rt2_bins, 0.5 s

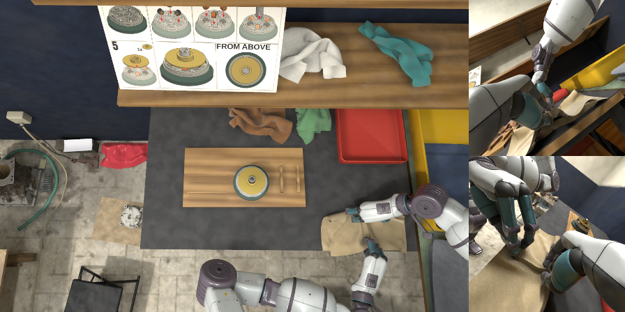R 638 -45 19, -1 0 -100, -23 97 1, 13, tips 23 46 150, 30 76 152, 6 82 153. L 543 -68 45, 71 -5 -71, -70 5 -71, 0, tips 21 -49 154, 32 -63 155, 6 -61 154. Base. Camera 458 383 1209, 25 5 -97, 19 -98 0

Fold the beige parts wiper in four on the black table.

0 128 128 128 128 128 128 255 128 130 128 128 124 128 128 124 128 128 128 128 128 128 128 254 128 128 128 128 128 128 128 128 128 128 128 128
